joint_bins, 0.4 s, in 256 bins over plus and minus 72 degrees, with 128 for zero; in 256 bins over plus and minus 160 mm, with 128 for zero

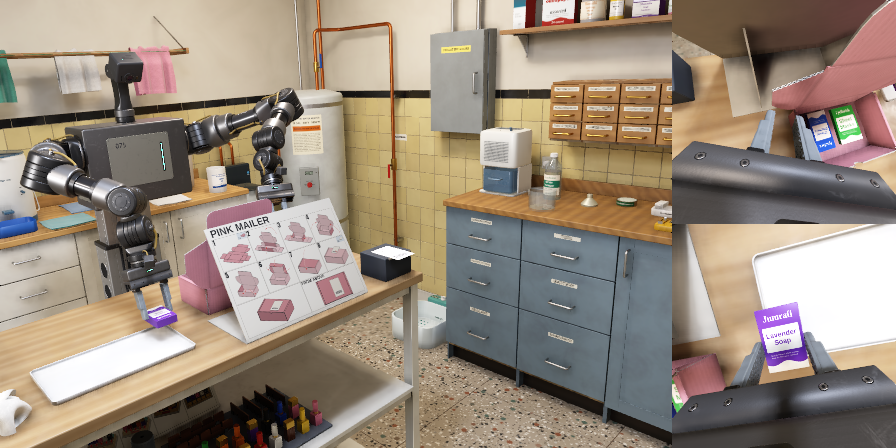R joints 94 22 -116 69 -58 1 -43, 688 -251 68, 26 1 -97, 2 -100 0, 54. L joints 112 33 -124 105 -38 -14 -46, 651 185 195, 56 -26 -79, -42 -91 0, 26. Torso joints 782. Base. Camera 1968 -767 643, -72 64 -28, 68 73 -5

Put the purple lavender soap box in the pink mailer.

139 131 134 167 116 119 160 103 128 128 128 127 128 128 128 61 128 128 128 128
